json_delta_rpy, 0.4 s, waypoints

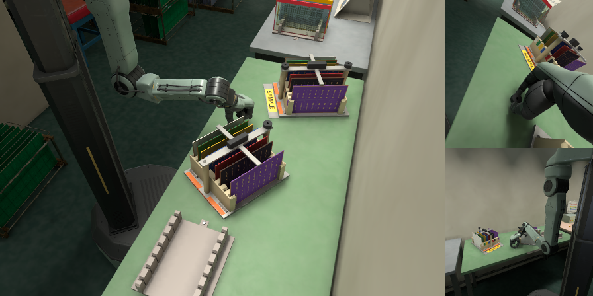R 432 -133 22, 0 0 -100, 88 48 0, 10, tips 20 35 148, 21 76 150, 8 53 82, -13 49 73. Base. Camera 91 -1026 901, 20 65 -73, 95 -31 -1

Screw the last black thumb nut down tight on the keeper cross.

{"arm": {"position": {"x": -0.1, "y": 0.0, "z": 18.1}, "grip": 0.00, "thumb": {"thumb_x": 0.9, "thumb_y": 8.7, "thumb_z": -2.3}, "index": {"index_x": 1.2, "index_y": -8.6, "index_z": -2.3}, "middle": {"middle_x": 0.1, "middle_y": 1.1, "middle_z": -5.6}, "ring": {"ring_x": 0.0, "ring_y": 1.9, "ring_z": -5.0}}}
